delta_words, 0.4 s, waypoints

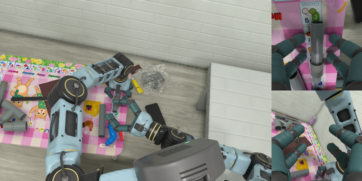R 28 966 470, -87 4 50, 40 -54 74, 38, tips 19 -27 131, 19 27 131, -19 27 131, -19 -27 131. L 50 1211 666, 0 100 0, 99 0 -15, 37, tips 19 27 131, 19 -26 131, -19 -26 131, -19 27 131. Camera 1488, 9 87 49, 99 -10 0

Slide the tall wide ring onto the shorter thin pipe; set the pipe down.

R right 0 tipaway 0t500500500i500500500m500500500r500500499 L up 11 open 1t500500500i500499500m500500500r500500500
